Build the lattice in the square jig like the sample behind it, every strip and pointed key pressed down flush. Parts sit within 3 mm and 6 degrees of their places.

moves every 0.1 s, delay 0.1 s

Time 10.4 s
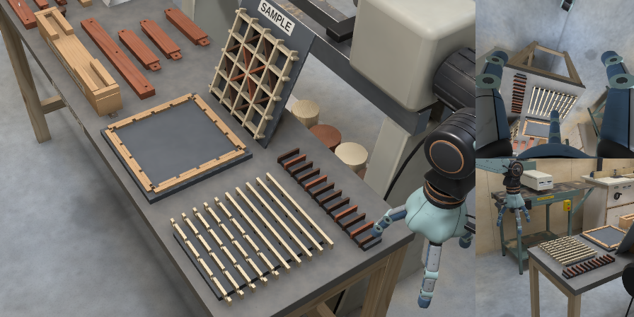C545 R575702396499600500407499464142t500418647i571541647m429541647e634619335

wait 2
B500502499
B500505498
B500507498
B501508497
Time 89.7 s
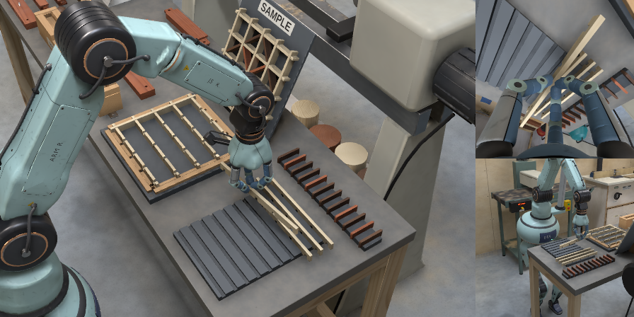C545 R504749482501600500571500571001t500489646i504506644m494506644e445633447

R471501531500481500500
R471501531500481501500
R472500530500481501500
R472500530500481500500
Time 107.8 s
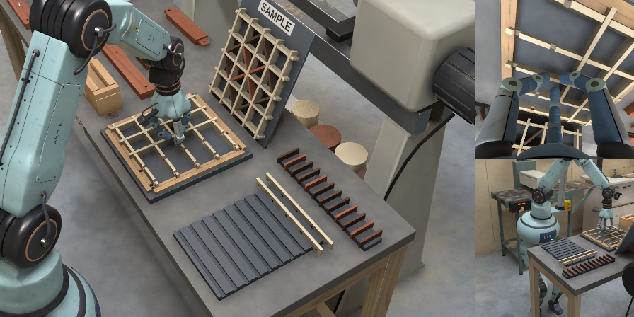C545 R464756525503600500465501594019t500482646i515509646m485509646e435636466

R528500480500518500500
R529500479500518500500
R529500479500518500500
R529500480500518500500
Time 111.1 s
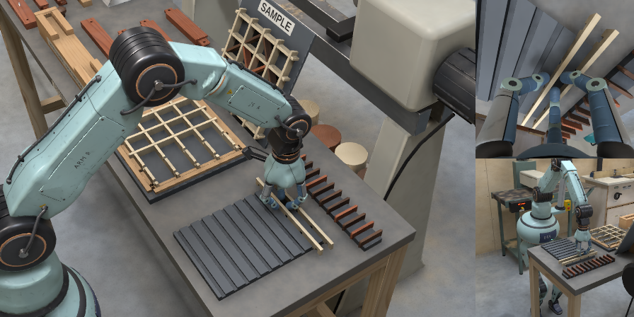C545 R526766481500600500584500554020t500482646i516509646m485509646e465649452

hold
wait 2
Rt500505500i496498500m504498500
hold
Rt500505500i496498500m504497500
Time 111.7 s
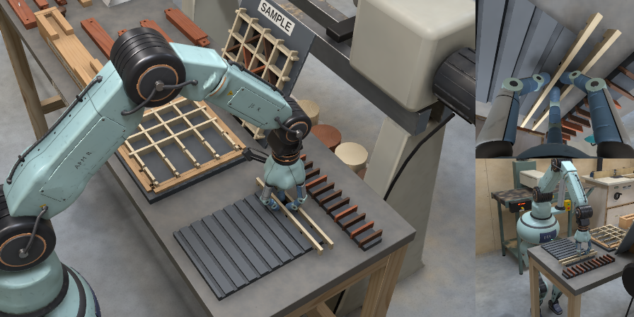C545 R526766481500600500584500554016t500485647i514508646m486508647e465649452

Rt500505500i496498500m504497500
Rt500499500i496497500m500499500
Rt500505497i494496497m506496496
Rt500516491i484489488m518489487
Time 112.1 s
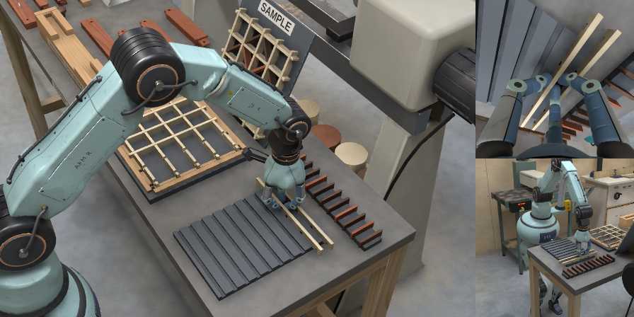C545 R526766481500600500584500554009t500486647i509506647m490506646e465649452

Rt500525485i476485480m527484479
R500497500t500527482i476484479m524483479
R500492500t500526483i475484478m525483478
R500485500i475483477
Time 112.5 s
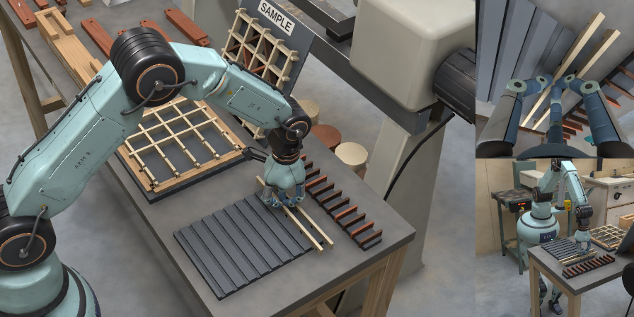C545 R526764481500600500584500554002t500489646i506506644m495506643e464648451

R500479500
R497475501500498500500
R494474504500496500500
R489478507500492500500
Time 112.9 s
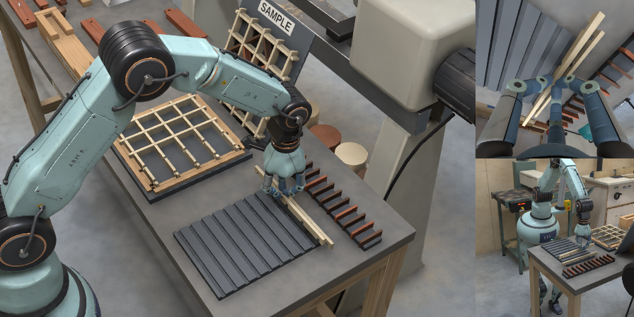C545 R525756481500600500583500556001t500489646i506506644m496506643e461645450

R483483510500488500500
R478489513499485500500
R475496516499483500500
R473500517500481500500
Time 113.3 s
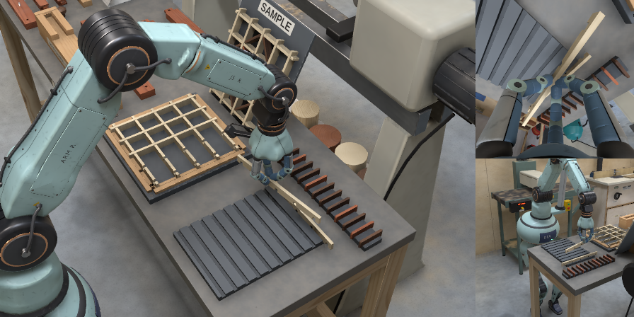C545 R517749486501600500571500571001t500489646i506506644m496506643e455639450

R473500517500481500500
R472500517500481500500
R472500517500481501500
R473500517500481501500
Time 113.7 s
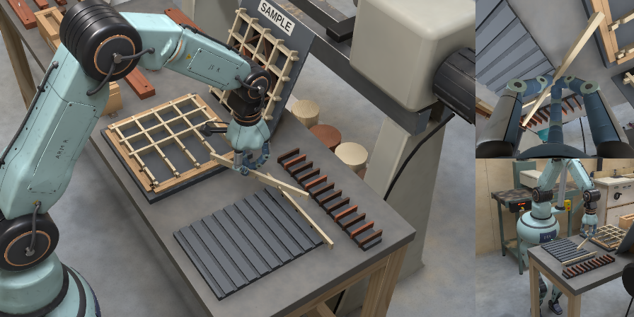C545 R505749493501600500547500588001t500489646i506506644m496506643e448636452

R473500517500481500500
R473500517500481500500
R472500517500481500500
R472500517501481500500
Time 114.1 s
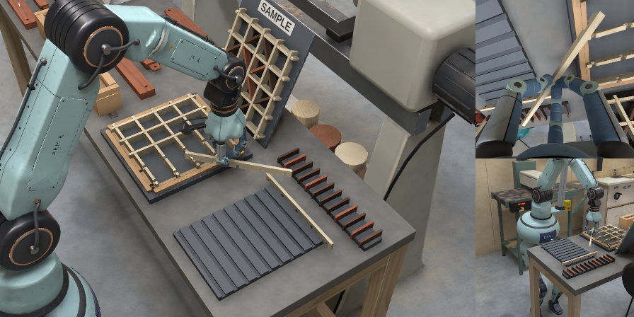C545 R491749502501600500516500599001t500489646i506506644m496506643e442633454

R473500517501481501500
R473500517500481501500
R473500517500481500500
R472500517500480500500
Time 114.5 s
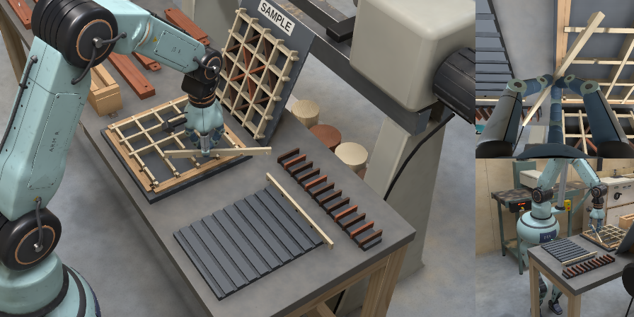C545 R479749509501600500486500599001t500489646i506506644m496506643e437632455

R472500517500481500500
R474500516500482500500
R475500516500482500500
R478500514501485501500
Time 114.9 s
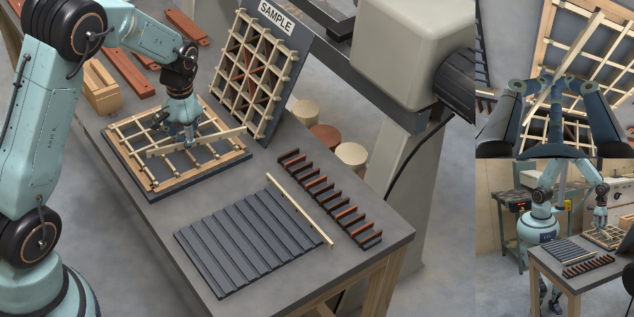C545 R468749516502600500462500592001t500489646i506506644m496506643e434631457

R483501510501488501500
R488505507500491500500
R493509504500495500500
R497513502
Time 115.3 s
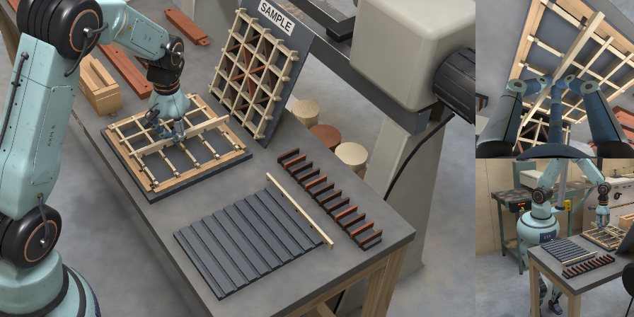C545 R461751520501600501446500584001t500489646i506506644m496506643e432632460

R499515501
R500514500
R500510500
R500506500
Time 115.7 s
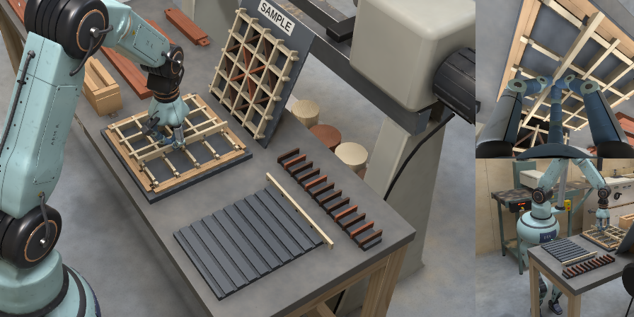C545 R461757520501600501446500584001t500489646i506506644m496506643e434634462

hold
hold
R500500500500499500500
hold
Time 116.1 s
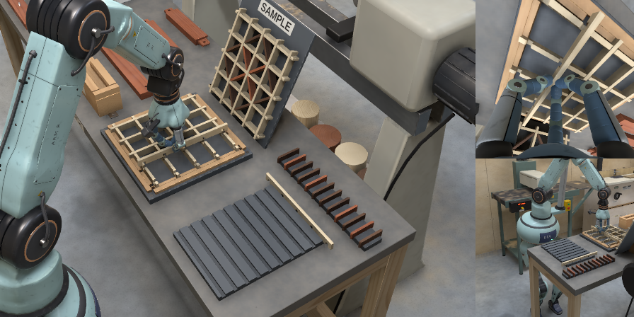C545 R461758520501600501446500584001t500489646i506506644m496506643e434634463

hold
R500500500500501499500
R500502500499501497500
R500504500499501497500
